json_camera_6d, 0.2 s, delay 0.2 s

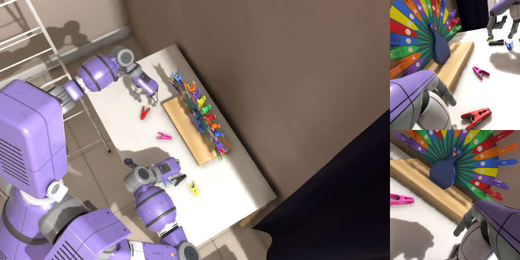R -93 152 1457, 7 31 95, 84 -54 11, 28, tips 15 17 125, 15 76 125, 6 44 74, -10 40 66. L -195 -113 1572, -11 59 80, -94 -32 10, 28, tips 15 -17 124, 15 -77 125, 6 -44 74, -10 -40 66. Base. Camera 1462, 3 -38 -93
{"right": {"position": [-0.093, 0.152, 1.457], "rotation": [-0.543, -0.785, 0.297, 0.837, -0.536, 0.114], "gripper": 0.028, "thumb": [0.015, 0.017, 0.125], "index": [0.015, 0.076, 0.125], "middle": [0.006, 0.044, 0.074], "ring": [-0.010, 0.040, 0.066]}, "left": {"position": [-0.195, -0.113, 1.572], "rotation": [-0.316, 0.743, -0.589, -0.942, -0.318, 0.105], "gripper": 0.028, "thumb": [0.015, -0.017, 0.124], "index": [0.015, -0.077, 0.125], "middle": [0.006, -0.044, 0.074], "ring": [-0.010, -0.040, 0.066]}, "base": [0.000, 0.000, 0.000]}

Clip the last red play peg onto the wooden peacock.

{"right": {"position": [-0.093, 0.153, 1.461], "rotation": [-0.547, -0.781, 0.300, 0.834, -0.540, 0.115], "gripper": 0.028, "thumb": [0.014, 0.017, 0.124], "index": [0.015, 0.077, 0.125], "middle": [0.006, 0.044, 0.074], "ring": [-0.010, 0.040, 0.065]}, "left": {"position": [-0.195, -0.110, 1.575], "rotation": [-0.316, 0.743, -0.589, -0.942, -0.318, 0.105], "gripper": 0.028, "thumb": [0.015, -0.017, 0.125], "index": [0.015, -0.077, 0.125], "middle": [0.006, -0.044, 0.074], "ring": [-0.010, -0.040, 0.066]}, "base": [0.000, 0.000, 0.000]}
